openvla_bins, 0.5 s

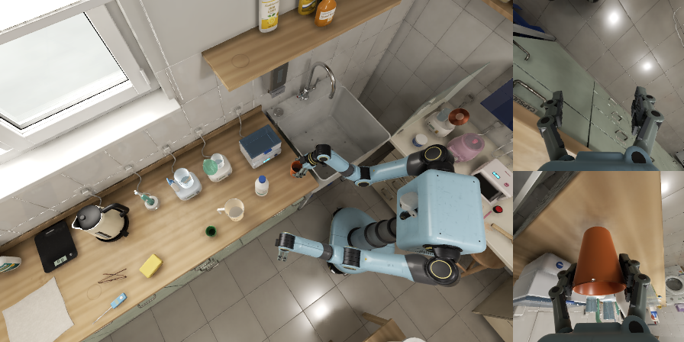R 212 -8 1425, -47 35 81, 3 93 -38, 68. L 143 397 1356, 5 38 92, -21 91 -36, 104. Camera 1747, 0 -37 -93

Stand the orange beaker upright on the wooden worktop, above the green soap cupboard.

125 141 146 129 127 124 136 128 128 128 128 128 128 255
